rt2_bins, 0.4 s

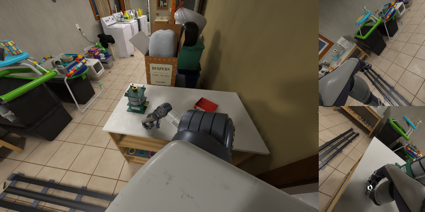R 377 -385 15, 0 0 -100, 95 32 0, 9, tips 15 34 124, 24 59 125, 6 57 125, -10 42 56, -22 42 51. L 625 -5 405, 0 0 -100, -100 0 0, 96, tips 15 12 123, 21 -106 124, 4 -106 125, -13 -107 122, -28 -104 102. Base. Head -58 46. Camera 92 -68 660, 37 -60 -72, -85 -52 0

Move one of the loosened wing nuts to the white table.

0 128 128 137 128 128 128 142 128 114 128 128 140 128 128 144 127 128 128 131 127 128 131 128 128 128 128 128 128 0 128 128 128 128 128 128 128 128 128 128 128 128 128 128 128 128 128 128 128 128
